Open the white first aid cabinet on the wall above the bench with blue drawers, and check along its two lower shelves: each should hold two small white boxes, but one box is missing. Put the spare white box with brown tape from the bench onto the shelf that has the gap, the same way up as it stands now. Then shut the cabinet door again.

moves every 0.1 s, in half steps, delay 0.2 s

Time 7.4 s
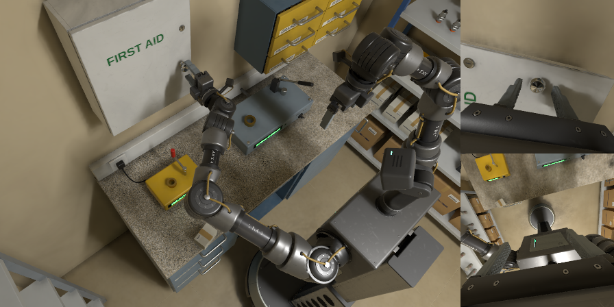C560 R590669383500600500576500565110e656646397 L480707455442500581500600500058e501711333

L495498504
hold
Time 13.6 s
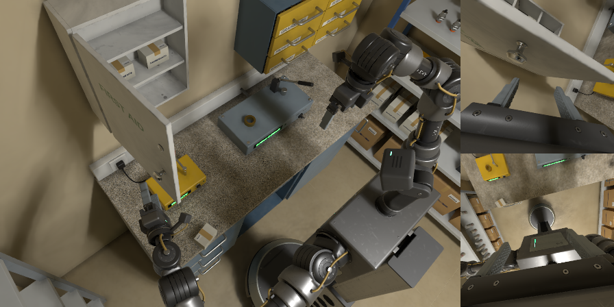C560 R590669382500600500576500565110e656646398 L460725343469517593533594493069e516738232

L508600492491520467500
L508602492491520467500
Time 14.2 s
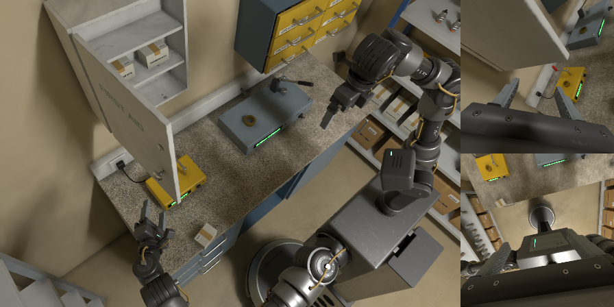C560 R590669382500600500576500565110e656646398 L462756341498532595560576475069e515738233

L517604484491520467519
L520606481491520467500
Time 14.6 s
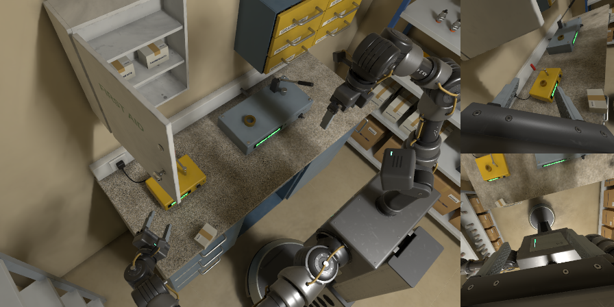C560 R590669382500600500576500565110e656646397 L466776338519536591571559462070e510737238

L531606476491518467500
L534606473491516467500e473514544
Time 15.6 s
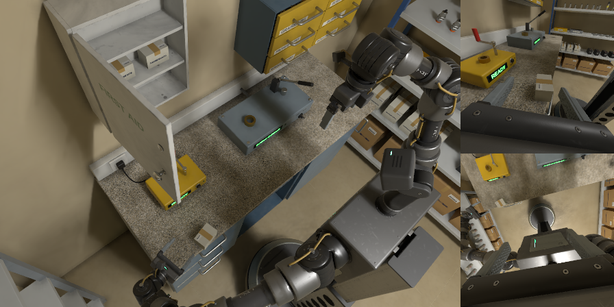C560 R590669382500600500576500565110e656646397 L485825327554527580580513442088e502754255

L529542507500498485500
hold
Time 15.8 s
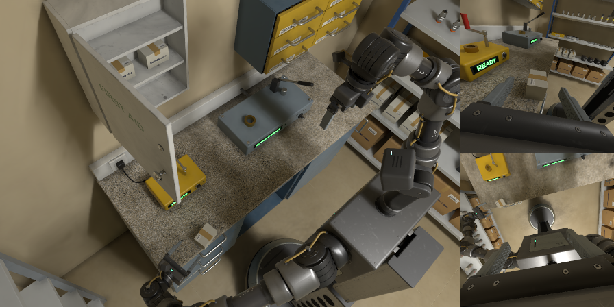C560 R590669382500600500576500565110e656646398 L491834327556521580581503442088e504766257

L505506502
hold
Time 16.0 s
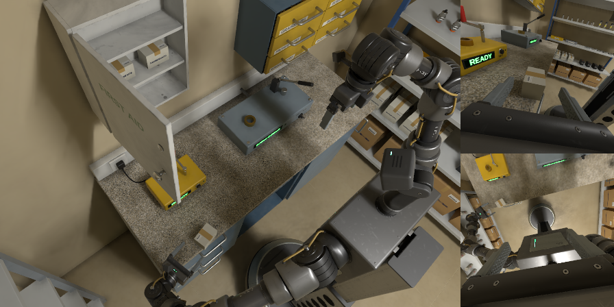C560 R590669382500600500576500565110e656646398 L493837328557519580582500442088e505769257

hold
hold
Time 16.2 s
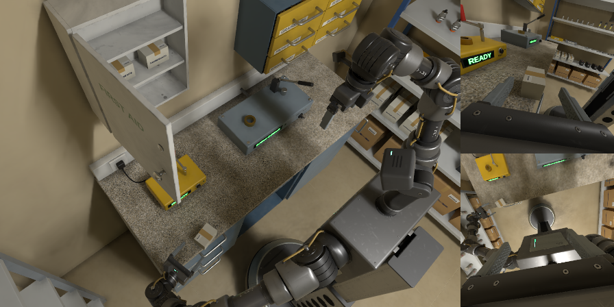C560 R590669382500600500576500565110e656646398 L493837328557519580582500442088e505769258

hold
L500498500
L501498502
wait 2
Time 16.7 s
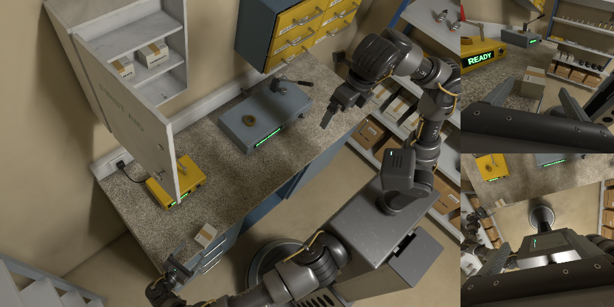C560 R590669382500600500576500565110e656646398 L493837328557519580582500442088e505769258

hold
L506508510
L513520525
L523532540
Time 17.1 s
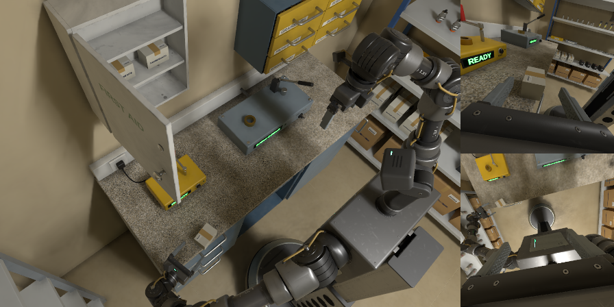C560 R590669382500600500576500565110e656646398 L493837328557519580582500442088e505769258

L530540550
L532536551
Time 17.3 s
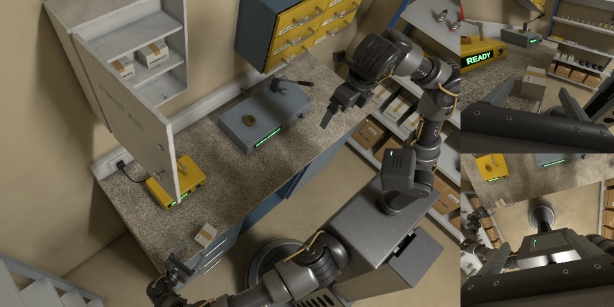C560 R590669382500600500576500565110e656646398 L495839331557519580582501442088e505772261

L531526548
L528516540
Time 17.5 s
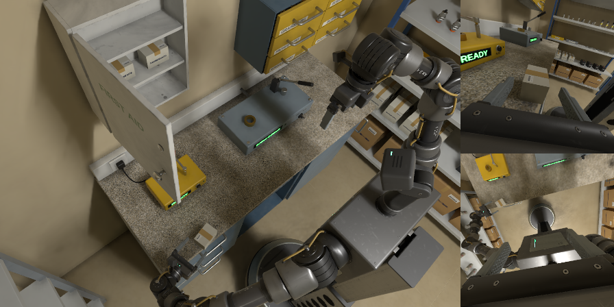C560 R590669382500600500576500565110e656646398 L497842335557519580582500442088e505773262

L526514537
L521510530
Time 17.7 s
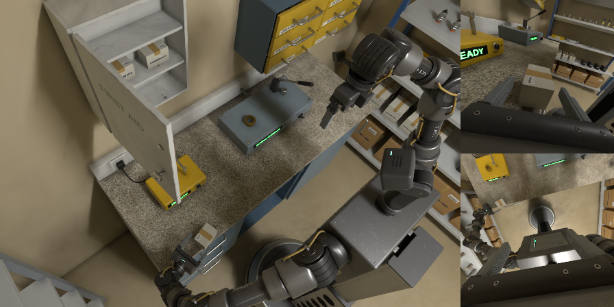C560 R590669382500600500576500565110e656646398 L500845340557519580582500442088e505775265

L516506522
L508502510
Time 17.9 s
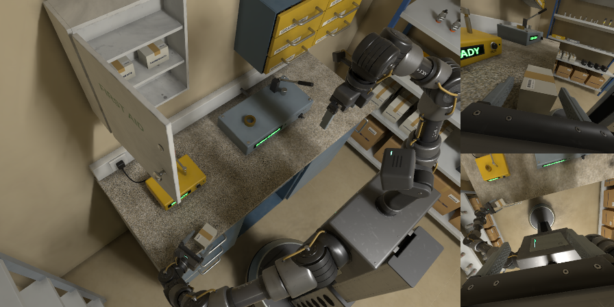C560 R590669382500600500576500565110e656646397 L503847345557519580582500442088e504776268

hold
L500500500
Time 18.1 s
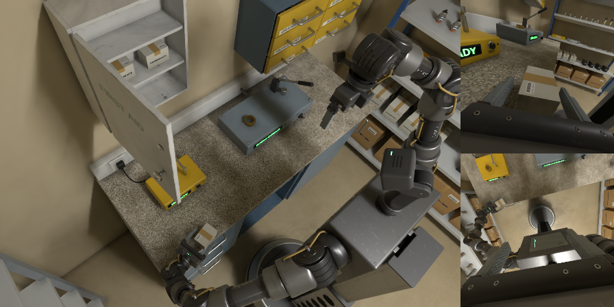C560 R590669382500600500576500565110e656646397 L504847347557519580582500442088e504776268

L500500500500500500466
hold
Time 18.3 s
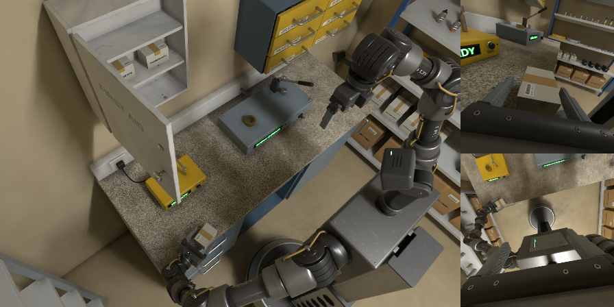C560 R590669382500600500576500565110e656646397 L505847347557519580582500442088e504776268

hold
hold
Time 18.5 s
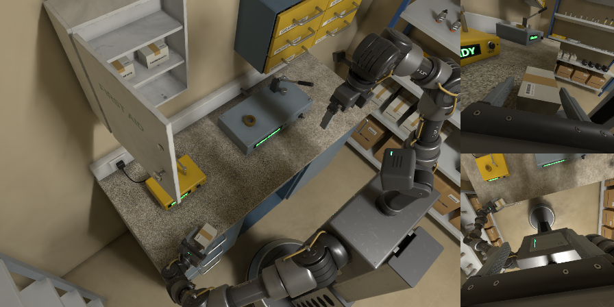C560 R590669382500600500576500565110e656646397 L505847347557519580582500442088e504776268

hold
hold
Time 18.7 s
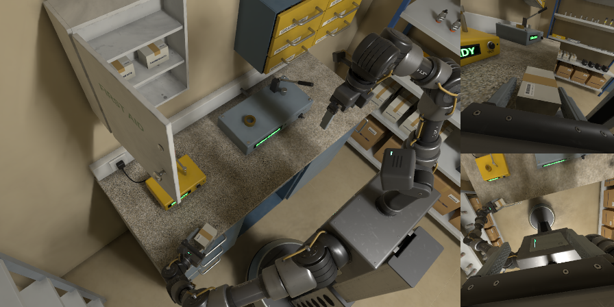C560 R590669382500600500576500565110e656646398 L505848347557519580582500442071e504776268

hold
L500500500500500500495
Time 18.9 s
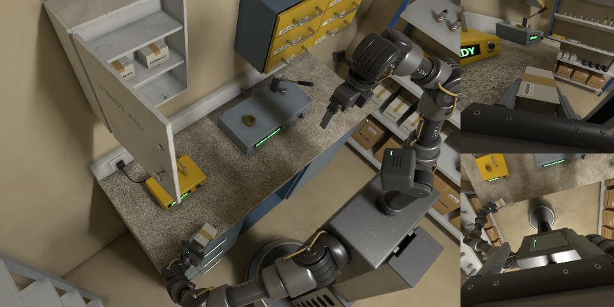C560 R590669382500600500576500565110e656646398 L505847347557519580582500442059e504776268

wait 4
L497488497
L495474493
L491452495500498500500
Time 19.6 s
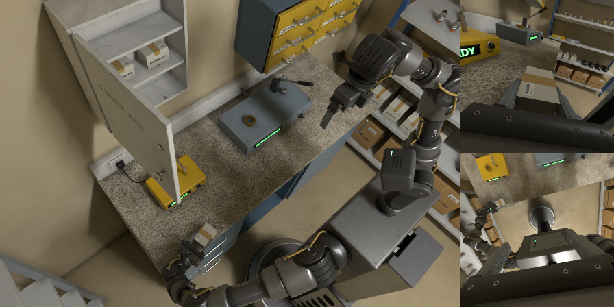C560 R590669382500600500576500565110e656646398 L505847347557519580582500442059e504776268

L490436502502494499500
L486422523504484500500
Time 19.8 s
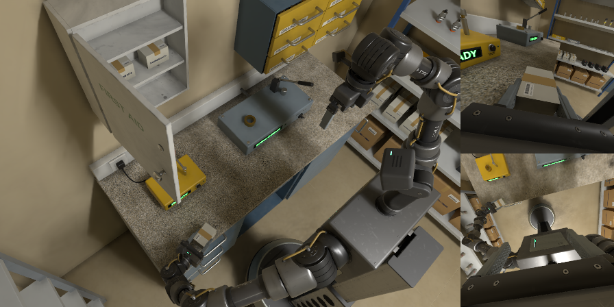C560 R590669382500600500576500565110e656646398 L504844346556519580582500442059e504774267

L487420547506474500500
L488420570508466499500
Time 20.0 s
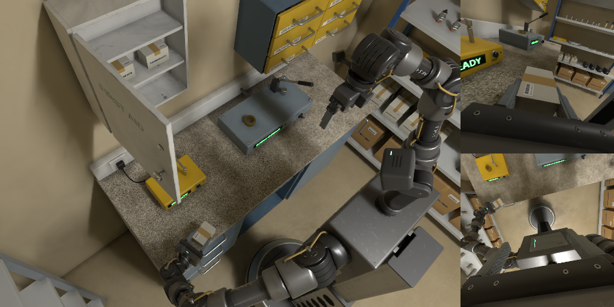C560 R590669382500600500576500565110e656646398 L503838347554519582584500445059e503769264

L487422583508462499500
L486418590509458501500
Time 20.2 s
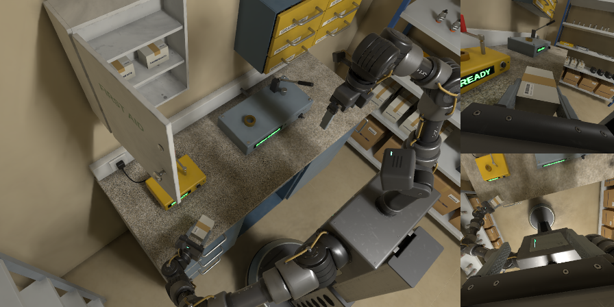C560 R590669382500600500576500565110e656646398 L501830352546517587589501454059e502765260

L486416590507458501500
L488414592507458501500
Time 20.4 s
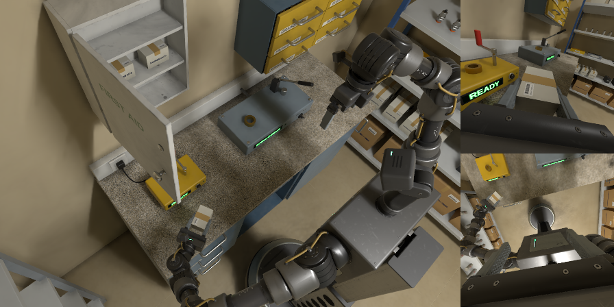C560 R590669382500600500576500565110e656646398 L500822361533514593594502466059e502762258

L488412590505458502500
L489410587505460502500
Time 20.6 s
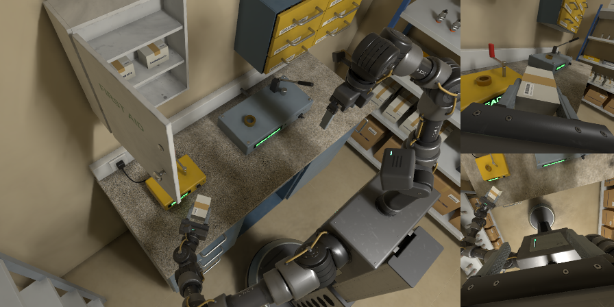C560 R590669382500600500576500565110e656646398 L498813370519512597598504480059e502761258

L489410587503460503500
L491410586503460503500
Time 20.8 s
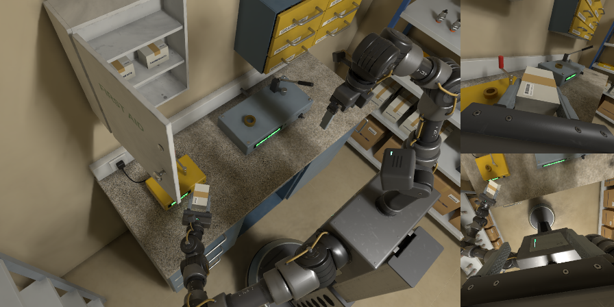C560 R590669382500600500576500565110e656646398 L497805379505510599600504494059e502760259

L492408584503458501500
L491408582503458501500e480514578
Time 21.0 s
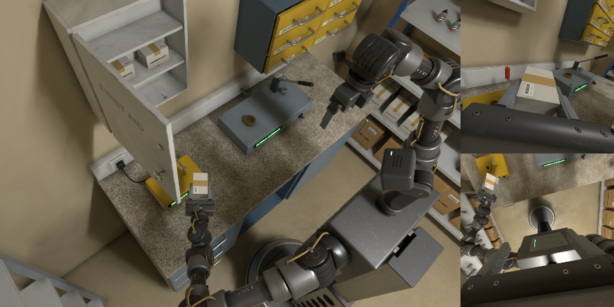C560 R590669382500600500576500565110e656646398 L496796387492509599600505508059e500760262

L492406579503460501500
L491406577501460502500
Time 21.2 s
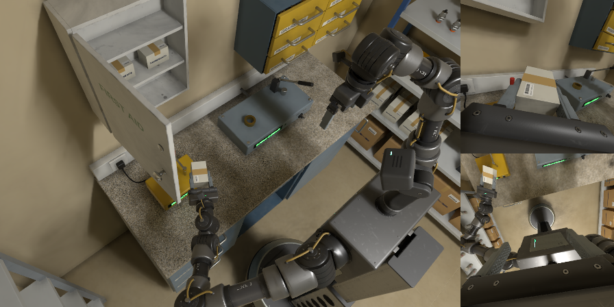C560 R590669382500600500576500565110e656646398 L495787395478509597597505522059e499762267

L490406576500460500500
L488402574500460500500
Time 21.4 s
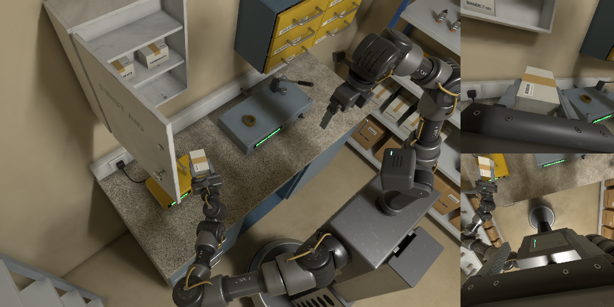C560 R590669382500600500576500565110e656646397 L494777403464508593593506535059e497763276

L486402571499462498500
L482404570498466496500
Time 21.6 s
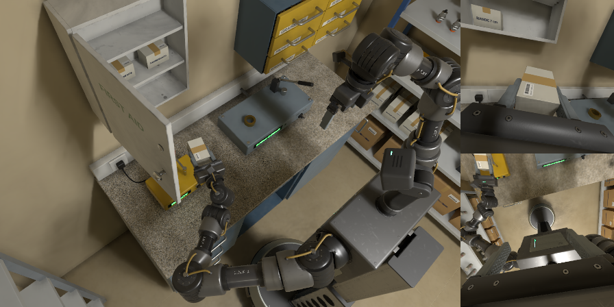C560 R590669382500600500576500565110e656646397 L492768411452508587588506548059e495764287

L478404572498470494500
L470412567497480493500
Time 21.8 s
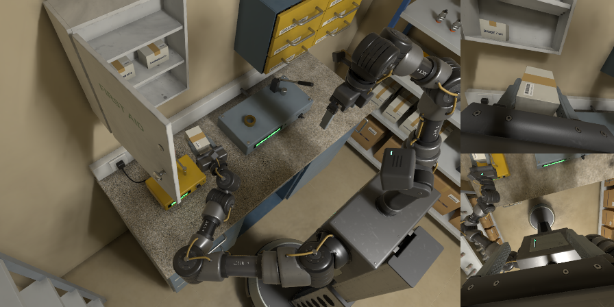C560 R590669382500600500576500565110e656646397 L490756419439509579579505561059e494762306

L462420564499488492500
L452438561496496491500
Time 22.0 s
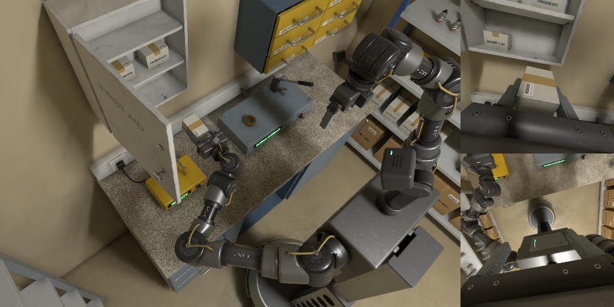C560 R590669382500600500576500565110e656646397 L488749425434510574575505566059e495762311

L447442565496504491500e532496586
L453458559496506491500e522484567
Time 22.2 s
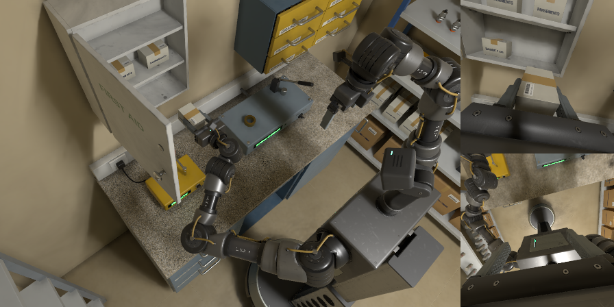C560 R590669382500600500576500565110e657646397 L484742431432513572573503568059e499766322

L467472544497506493500
L483488527
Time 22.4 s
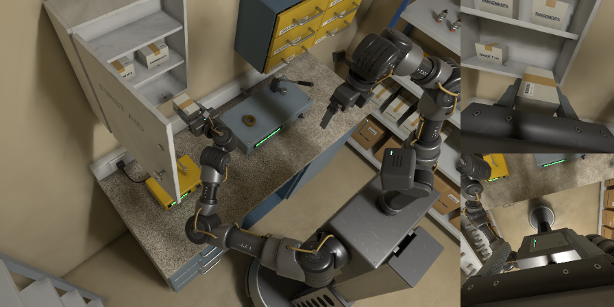C560 R590669382500600500576500565110e656646397 L478736437433517573574501567059e502767331

hold
hold
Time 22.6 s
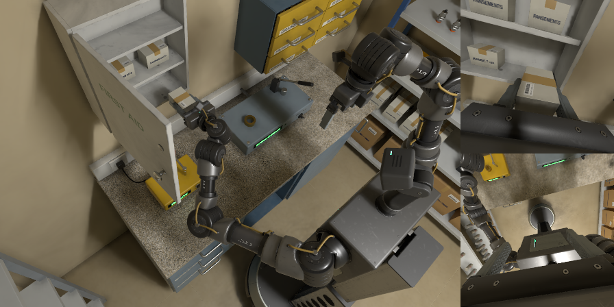C560 R590669383500600500576500565110e656646397 L475734441435519574575500566059e504765336

hold
hold
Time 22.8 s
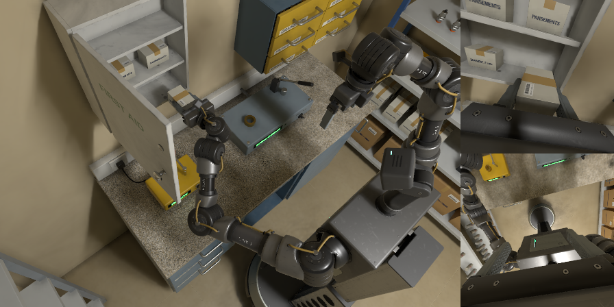C560 R590669382500600500576500565110e656646397 L475734442435519574575500566059e504764337

hold
L486500514
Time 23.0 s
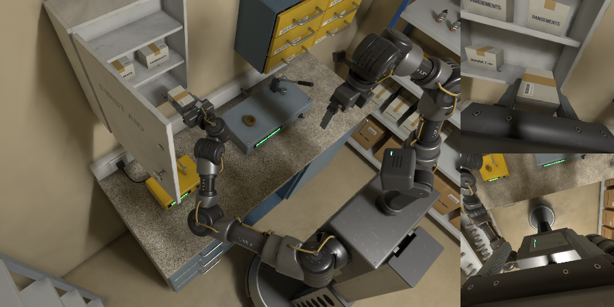C560 R590669382500600500576500565110e656646398 L475734442435519574575500566059e504764337

L471502529500502500500
L455504547499502498500
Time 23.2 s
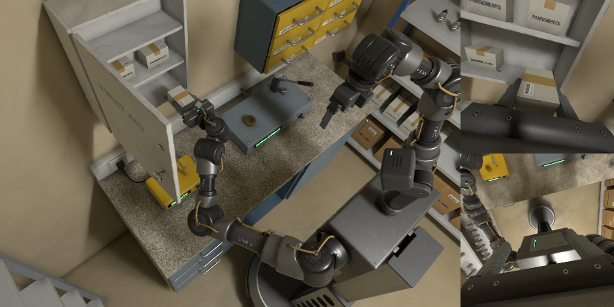C560 R590669382500600500576500565110e656646398 L474734443435519574575500566059e504763337

L445506560
L443506565
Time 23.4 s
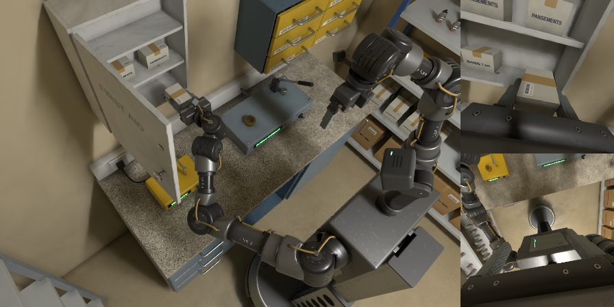C560 R590669382500600500576500565110e656646398 L471734446436519574576500565059e504762338

L447506565
L452504561
